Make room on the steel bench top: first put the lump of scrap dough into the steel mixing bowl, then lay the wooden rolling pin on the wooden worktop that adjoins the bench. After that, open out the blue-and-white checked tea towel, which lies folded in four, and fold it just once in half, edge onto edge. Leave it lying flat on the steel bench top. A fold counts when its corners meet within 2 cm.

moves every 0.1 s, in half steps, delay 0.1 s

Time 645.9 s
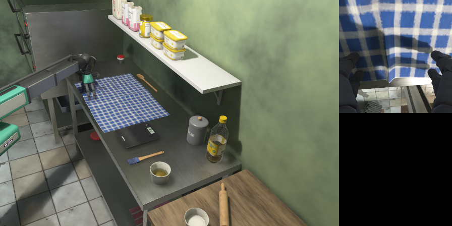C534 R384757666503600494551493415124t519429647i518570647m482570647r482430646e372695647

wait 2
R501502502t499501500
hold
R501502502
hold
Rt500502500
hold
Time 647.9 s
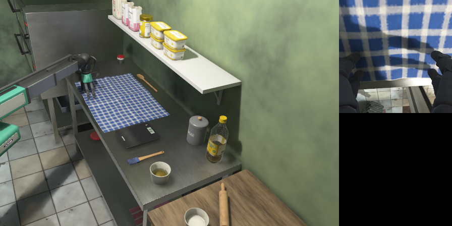C534 R382757669503600495551495414123t518431647i518570647m482570647r482430647e371696649

R499494503
Rt500500499r500499500
Rr500499499
Rt500499499
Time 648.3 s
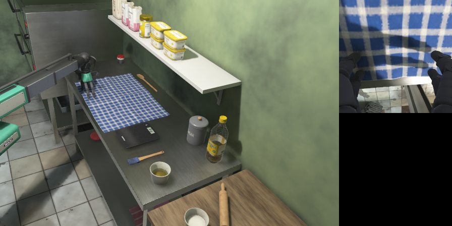C534 R382756669504600494551492415123t518431647i518570647m482570647r482431647e370695650

hold
R502500499502500499500t500505500i500495500m500496500r500504500
R506498499507498492500t500513500i500488500m500489500r500512500
R509498500516494486500i500488500m500489500r500512500
R512494501523492479500t500508500i500489500m500490500r500511500
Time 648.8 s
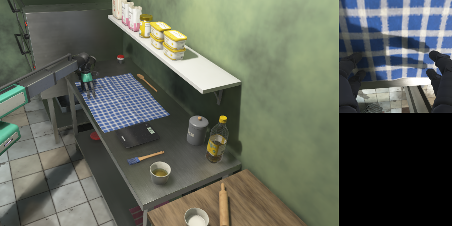C534 R383756669507600496552493415111t518437647i518564647m482565647r482436647e369695649

R516488502527490472500t500505500i500489500m500490500r500511500
R518480501531488471500t500504500i500489500m500489500r500512500
R521474502530488469500t500505500i500489500m500490500r500512500
R528468503525486469500t500507500i500488500m500489500r500512500
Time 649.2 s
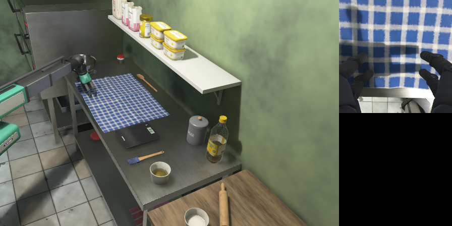C534 R387753670525595517558500418087t518446647i518549647m482551647r482451647e362695637

R539466509522480470500t500508500i500488500m500489500r500512500
R563470513512474473500t500509500i500488500m500489500r500512500
R585478518502468475500t500509500i500488500m500488500r500512500
R596484522494464476500t500509500i500489500m500488500r500511500
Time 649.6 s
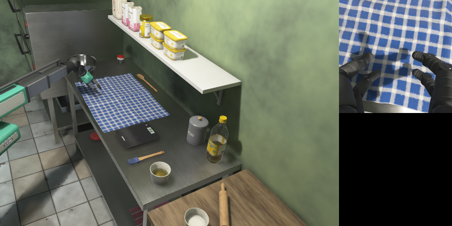C534 R397746673541584536569497428064t518456647i518535647m482538647r482465647e362695628

R598488522490464478500t500512500i500494500m500489500r500505500
R598490523488464479500t500512500i500496500m500494500r500504500
R600492523488464479500t500508500m500498500r500501500
R599494521486464480500t500507498i500487496m500487496r500513496
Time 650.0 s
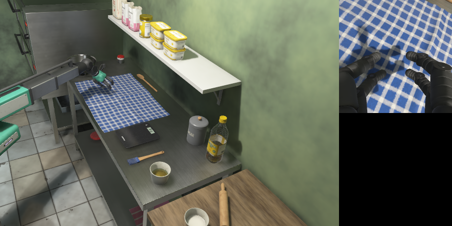C534 R419743678544579543585480450040t518470647i518526647m482526647r482474647e380695630

R597496520485466481500t500504500i500499500m500499500r500501500
R593502521481466482500t500507499i500492498m500491498r500508498
R593506521478464486500t500501501i500505502m500505502r500495502
R591510520477464488500m500504501
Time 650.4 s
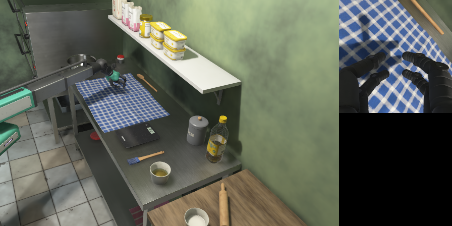C534 R441743683543578545590463478027t518477646i518519646m482520646r482481646e400695634

R588512519477466488500
R588512519476466491500t500499500
R588512519476464491500i500501500r500499500
R587510518479464492500
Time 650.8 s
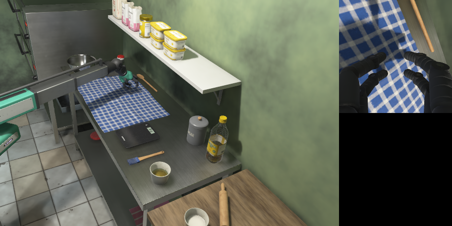C534 R460745687538583541588454510031t518477647i518523647m482523647r482477647e422695642

R578510517481466493500
R563508513484474494500
R544506509489482496500
R521500503495490498500
